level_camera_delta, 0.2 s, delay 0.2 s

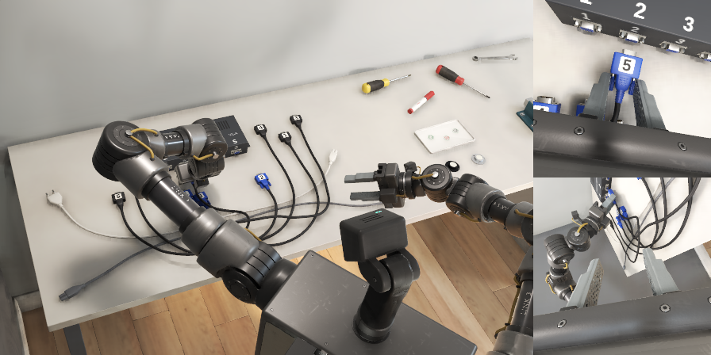R 324 1217 1056, -88 42 22, 40 91 -12, 50. L -81 1377 1196, -20 86 47, 92 0 39, 30. Camera 1404, 7 75 66, 100 -9 0

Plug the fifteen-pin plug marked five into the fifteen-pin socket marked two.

R500500500 L496501512501499501490
